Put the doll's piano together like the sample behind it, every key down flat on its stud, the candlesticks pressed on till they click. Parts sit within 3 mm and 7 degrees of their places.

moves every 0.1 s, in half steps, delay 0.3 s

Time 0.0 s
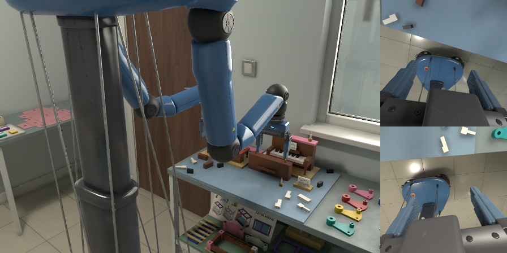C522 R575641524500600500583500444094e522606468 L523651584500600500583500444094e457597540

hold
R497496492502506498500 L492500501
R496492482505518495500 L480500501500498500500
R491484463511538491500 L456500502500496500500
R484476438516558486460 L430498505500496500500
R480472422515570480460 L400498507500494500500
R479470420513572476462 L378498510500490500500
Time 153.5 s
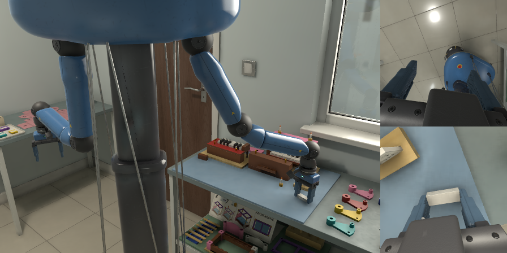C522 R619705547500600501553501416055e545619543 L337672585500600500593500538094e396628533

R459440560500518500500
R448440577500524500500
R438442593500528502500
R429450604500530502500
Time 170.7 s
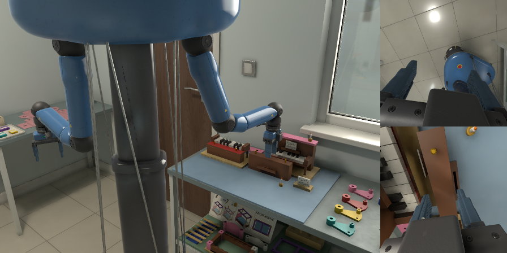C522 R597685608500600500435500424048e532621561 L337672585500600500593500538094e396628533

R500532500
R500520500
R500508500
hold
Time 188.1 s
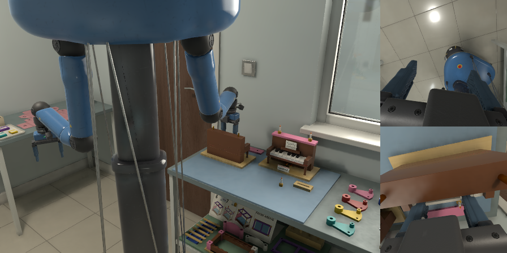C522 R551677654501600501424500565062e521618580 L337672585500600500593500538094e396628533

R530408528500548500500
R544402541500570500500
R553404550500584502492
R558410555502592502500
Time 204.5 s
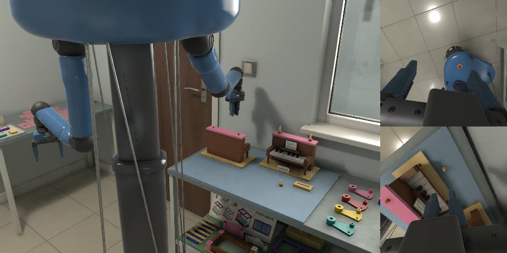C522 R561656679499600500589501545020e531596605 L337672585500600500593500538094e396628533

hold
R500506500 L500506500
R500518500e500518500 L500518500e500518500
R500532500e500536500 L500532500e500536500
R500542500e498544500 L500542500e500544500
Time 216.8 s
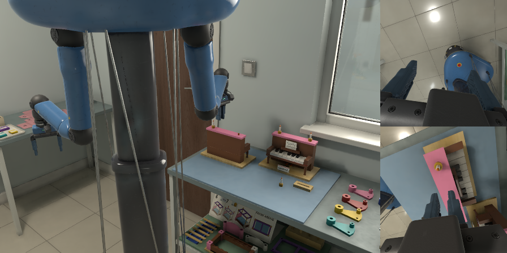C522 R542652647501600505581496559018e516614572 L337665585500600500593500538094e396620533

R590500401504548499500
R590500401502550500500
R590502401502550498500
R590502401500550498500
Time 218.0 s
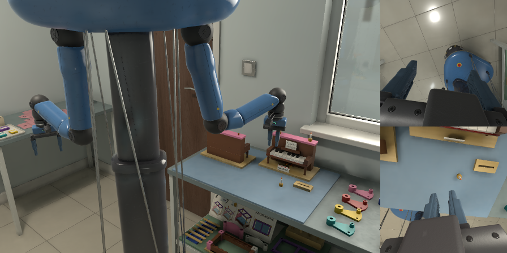C522 R597667584500600501590501456021e525618550 L337665585500600500593500538094e396620533

R514592484500508498500
R507572495
R504546499
R500524500
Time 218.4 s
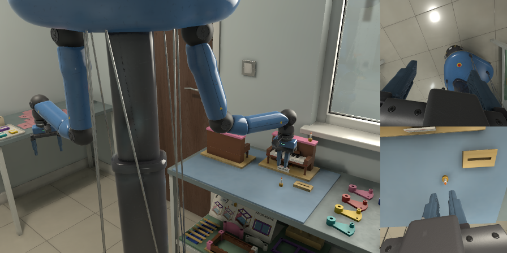C522 R603688576499600501583501445021e529616550 L337665585500600500593500538094e396620533

hold
hold
hold
R500504502
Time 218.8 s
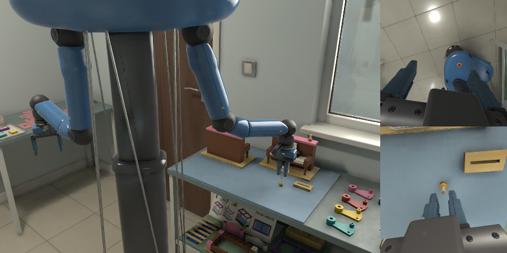C522 R603694576499600500583501445021e530616550 L337665585500600500593500538094e396620533

R500512502
R500522502
R500532500
R500536500
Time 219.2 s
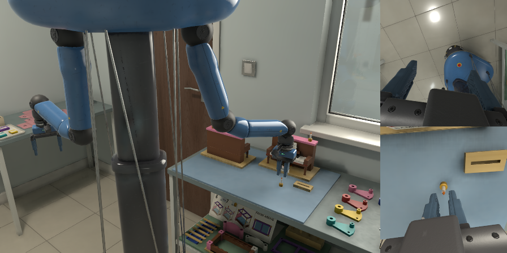C522 R603696576500600500583500445021e531616550 L337665585500600500593500538094e396620533

R500534500
R500524500
R500514500
hold
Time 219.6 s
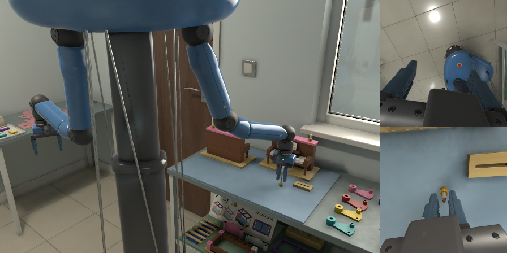C522 R603703577499600500583501445021e534615551 L337665585500600500593500538094e396620533

R500502500
R500500500500500500479
hold
R500500500
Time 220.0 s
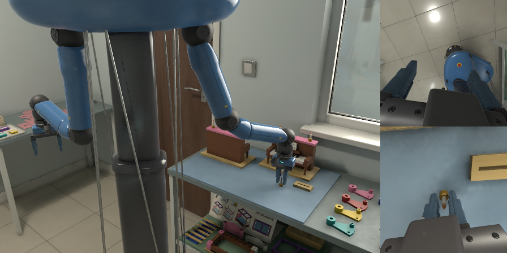C522 R603705577500600500583501445021e534615552 L337665585500600500593500538094e396620533

hold
hold
hold
hold
hold
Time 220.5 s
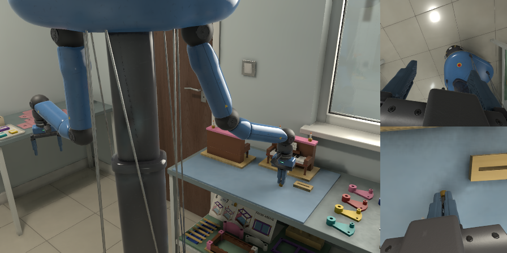C522 R603705577500600500583501445007e535615552 L337665585500600500593500538094e396620533

R498490500
R498478500
R500460500
R500448500
R497442504
R491442511500498500500
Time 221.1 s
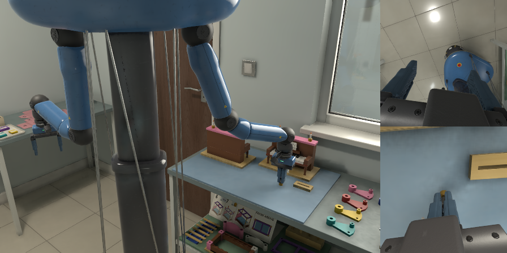C522 R603700577500600500583500445007e532615551 L337665585500600500593500538094e396620533

R481440525500494500500
R467442543500492500500
R454440563500488500500
R442442578500484502500
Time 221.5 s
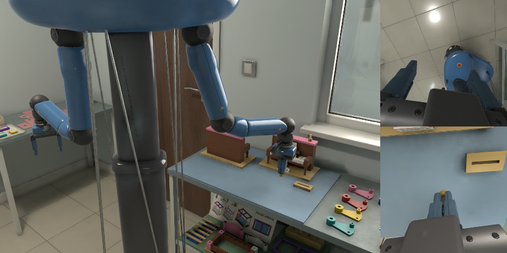C522 R602689578500600500584500446007e527617550 L337665585500600500593500538094e396620533

R433442591500480502500
R426442600500480502500
R421442603500480502500
R421444605500478502500
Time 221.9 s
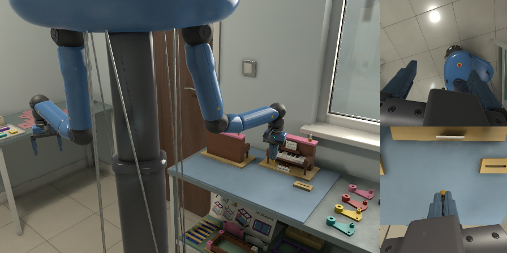C522 R591676593500600500589500455007e522618552 L337665585500600500593500538094e396620533

R426448600500478500500
R432454596502480500500
R440468581502484502500
R452482565500488502500
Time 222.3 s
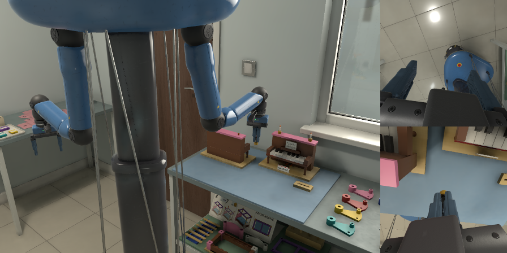C522 R574663616500600500595500470007e521617559 L337665585500600500593500538094e396620533

R468496545500492502500
R480508529500494502500
R492512513
R499510504
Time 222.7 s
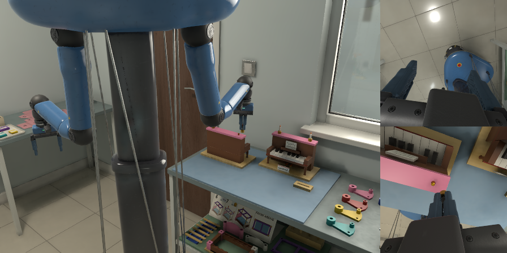C522 R562657632500600500598500480007e521615566 L337665585500600500593500538094e396620533

R500508500
hold
R500502500
hold
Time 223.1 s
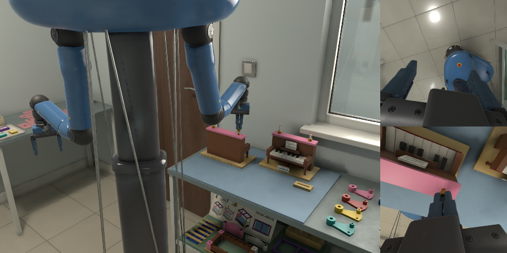C522 R561660635499600500598501482007e521615567 L337665585500600500593500538094e396620533

hold
R500500500
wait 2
R500502498
R500504498
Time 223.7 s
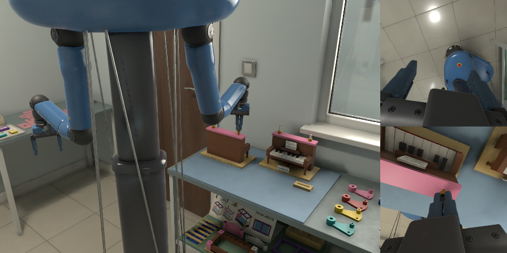C522 R561660635499600500598501482007e521615567 L337665585500600500593500538094e396620533

R500506500
R500508500
R500510500
R500510500
R500512500
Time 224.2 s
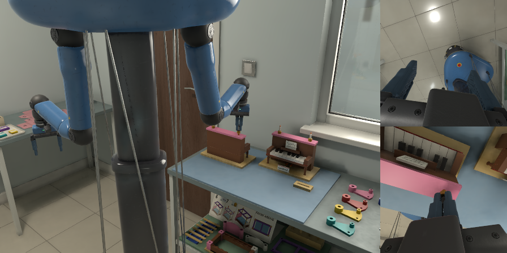C522 R561661635499600500598501482007e520615567 L337665585500600500593500538094e396620533

R500514500500498500500
R500516500
R500516500500500500500
hold
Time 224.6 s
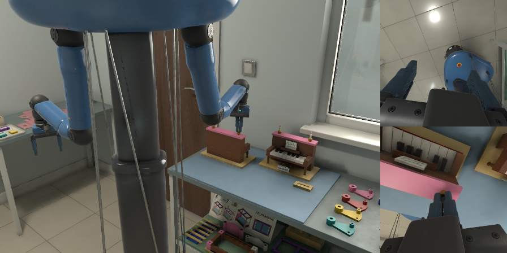C522 R561663635500600500598500482007e520615567 L337665584500600500593500538094e396620533

hold
hold
R500506500
R500502500
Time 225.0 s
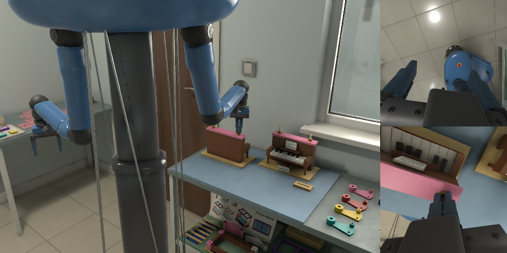C522 R561664635500600500598500483007e520615567 L336665584500600500593500538094e396620533

R500498500
R500496500
hold
hold
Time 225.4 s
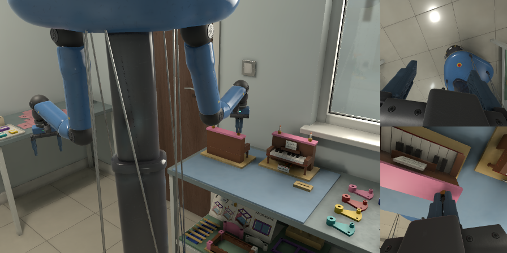C522 R561664635500600500598500483007e520615567 L337665585500600500593500538094e396620533

R500498498500500500511
R500498498
R500484500
R498464498502500500500
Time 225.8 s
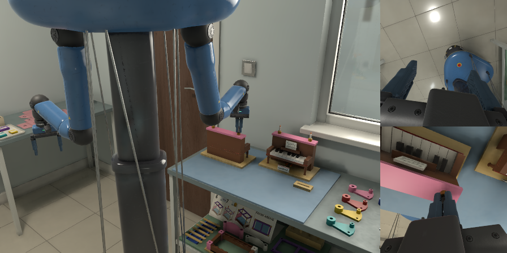C522 R561664635500600500598500483007e520615567 L337665585500600500593500538094e396620533

R495438491505500495500
R483428476509500495500
R459456451509500495500
R438496427506500497522
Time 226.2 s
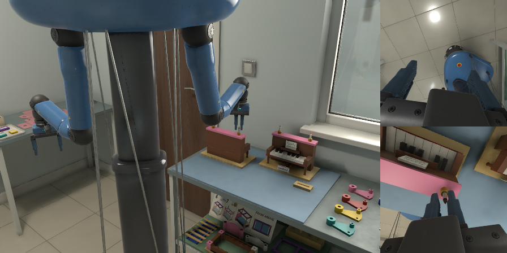C522 R560656634501600502598499483018e520616566 L337665585500600500593500538094e396620533

R426526413498500502500
R428540413491500505500
R447536432489500506500
R468526460493500505500
